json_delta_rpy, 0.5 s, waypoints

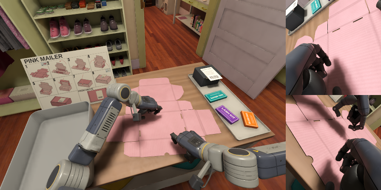R 363 4 39, 12 7 -99, 87 48 14, 29, tips 16 17 107, 16 77 107, 6 44 75, -10 40 66, -22 39 60. L 529 111 45, 1 2 -100, -32 95 1, 29, tips 16 -17 107, 16 -77 108, 6 -44 74, -10 -40 66, -22 -39 60. Base. Camera 173 142 584, 68 -1 -73, -7 -100 -5

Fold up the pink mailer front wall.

{"right": {"position": {"x": 0.6, "y": 2.0, "z": -0.1}, "rotation": {"roll": -0.1, "pitch": 0.0, "yaw": 0.0}, "thumb": {"thumb_x": 0.7, "thumb_y": 0.0, "thumb_z": -0.1}, "index": {"index_x": 0.0, "index_y": 0.1, "index_z": 0.0}, "middle": {"middle_x": 0.0, "middle_y": 0.0, "middle_z": 0.1}, "ring": {"ring_x": -0.1, "ring_y": -0.2, "ring_z": 0.2}, "little": {"little_x": 0.5, "little_y": 0.7, "little_z": -0.3}}, "left": {"position": {"x": 1.5, "y": 1.5, "z": -1.1}, "rotation": {"roll": -0.2, "pitch": 0.2, "yaw": 0.0}, "thumb": {"thumb_x": 0.0, "thumb_y": 0.1, "thumb_z": -0.1}, "index": {"index_x": 0.0, "index_y": -0.1, "index_z": 0.0}, "middle": {"middle_x": 0.0, "middle_y": 0.0, "middle_z": 0.1}, "little": {"little_x": 0.2, "little_y": 0.0, "little_z": 0.1}}, "base": {"forward": -0.1, "left": -0.1, "turn_left": 0.0}}
